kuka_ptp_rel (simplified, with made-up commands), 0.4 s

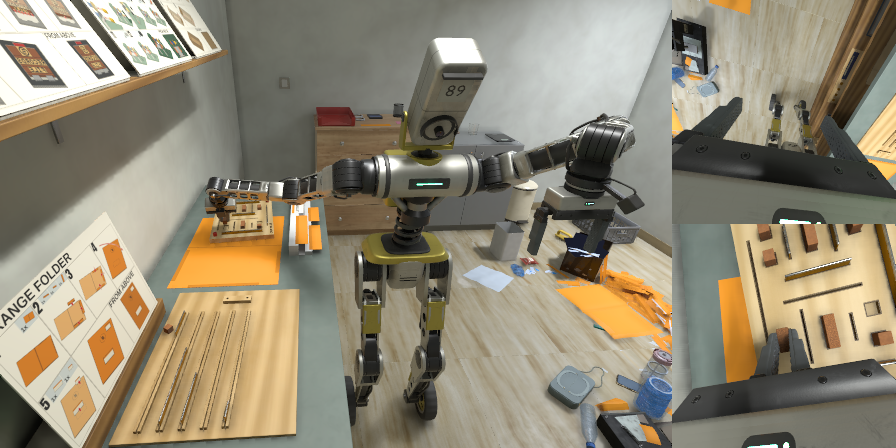R joints -57 29 97 57 -157 86 78, -317 -676 905, -50 -5 -87, -9 100 0, 15. L joints 131 30 -110 81 -56 97 -133, 464 156 1226, 0 0 -100, 0 -100 0, 110. Torso joints 466. Base. Camera 1030 -352 1603, -87 9 -48, 9 100 2

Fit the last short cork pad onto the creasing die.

R: PTP_REL {A1 0.00, A2 0.29, A3 1.37, A4 -1.72, A5 2.12, A6 -0.58, A7 -2.13}
R: GRIP(0.0)
